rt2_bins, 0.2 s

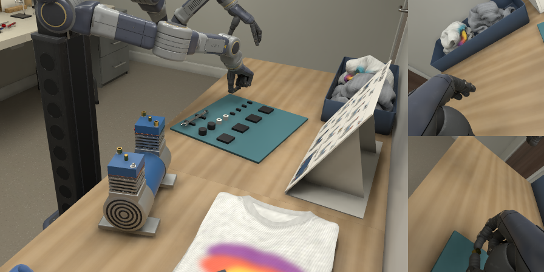R 422 273 831, 0 -1 -100, 18 98 -1, 0, tips 18 35 106, 19 56 108, 6 45 63, -10 43 56, -22 42 51. L 374 448 974, 0 0 -100, -97 -26 0, 96, tips 15 12 123, 21 -106 124, 4 -106 125, -13 -107 122, -28 -104 102. Base. Camera 857 -1070 1425, -33 81 -49, 91 40 5

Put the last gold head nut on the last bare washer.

0 129 114 136 128 128 127 255 128 128 128 128 128 128 128 128 128 128 128 128 128 128 128 128 128 128 128 128 128 0 128 128 128 128 128 128 128 128 128 128 128 128 128 128 128 128 128 128
